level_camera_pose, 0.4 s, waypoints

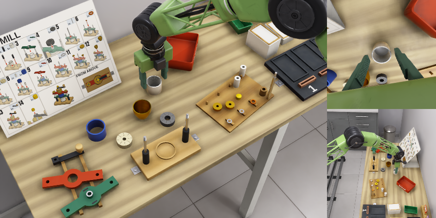R -23 1055 920, 0 100 0, 84 0 55, 66. Base. Camera 1099, 1 79 61, 100 -1 0
R494764480500600500584500555066 B500500500

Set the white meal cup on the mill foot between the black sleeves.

R494768480500600500584500555054
